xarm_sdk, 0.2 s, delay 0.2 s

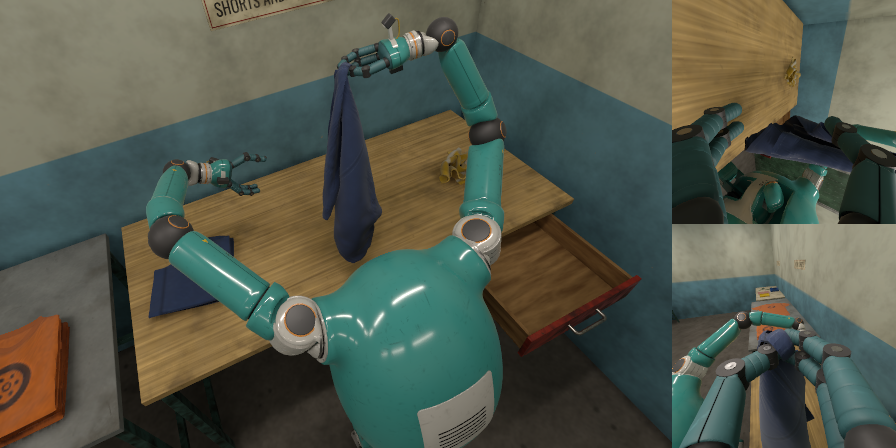R 436 -95 1463, 20 96 -17, 98 -21 0, 0, tips 0 -3 143, 12 7 147, -12 2 146. L 608 147 1133, 2 -90 -43, -2 -43 90, 92, tips 0 55 146, 12 -54 146, -12 -54 147. Base. Camera -338 269 1871, 63 -24 -73, -43 -90 -8
right.set_servo_cartesian([435.6, -95.4, 1463.4, -178.5, -80.1, 76.5])
right.set_gripper_position(0)
right.move_thumb(0.0, -2.8, 143.2)
right.move_index(11.5, 6.5, 147.3)
right.move_middle(-11.5, 1.7, 146.4)
left.set_servo_cartesian([607.7, 146.6, 1133.5, 115.3, -1.7, 0.7])
left.set_gripper_position(620)
left.move_thumb(0.0, 55.1, 145.8)
left.move_index(11.5, -53.8, 146.5)
left.move_middle(-11.5, -54.0, 147.0)
base.move(0.0, 0.0, 0.0)

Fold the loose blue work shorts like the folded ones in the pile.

right.set_servo_cartesian([434.8, -94.8, 1463.5, -177.4, -79.9, 76.3])
right.move_thumb(0.0, 16.1, 132.3)
right.move_index(11.5, -13.3, 137.4)
right.move_middle(-11.5, -15.8, 136.8)
left.set_servo_cartesian([610.3, 145.2, 1129.9, 115.0, -0.2, 0.6])
left.move_thumb(0.0, 55.3, 145.8)
left.move_index(11.5, -53.4, 147.1)
left.move_middle(-11.5, -53.5, 146.8)
base.move(-0.2, 0.0, 0.0)
